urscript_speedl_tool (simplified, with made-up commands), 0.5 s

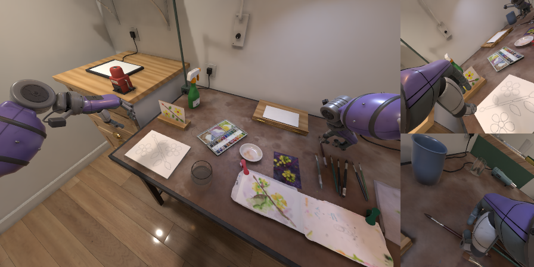R 572 478 385, 0 100 10, 95 3 -32, 5, tips 18 33 106, 18 62 108, 6 43 74, -10 40 66. L -272 334 383, 20 96 20, -69 28 -67, 32, tips 15 -23 124, 21 -70 126, 4 -70 125, -13 -71 122. Base. Camera 524, 0 72 69, 100 0 0

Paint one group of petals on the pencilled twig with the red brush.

right: speedl(in_tool([0.000, 0.002, 0.042, -0.02, 0.04, 0.13]), a=5)
right: rq_move(241)
right: set_thumb([0.000, 0.000, 0.000])
right: set_index([0.000, 0.000, 0.000])
right: set_middle([0.000, 0.000, 0.000])
right: set_ring([0.000, 0.000, 0.000])
left: speedl(in_tool([0.000, 0.000, 0.000, 0.00, 0.00, 0.00]), a=5)
left: rq_move(171)
left: set_thumb([0.000, 0.000, 0.000])
left: set_index([0.000, 0.000, 0.000])
left: set_middle([0.000, 0.000, 0.000])
left: set_ring([0.000, 0.000, 0.000])
set_base([0.000, 0.000, 0.000])
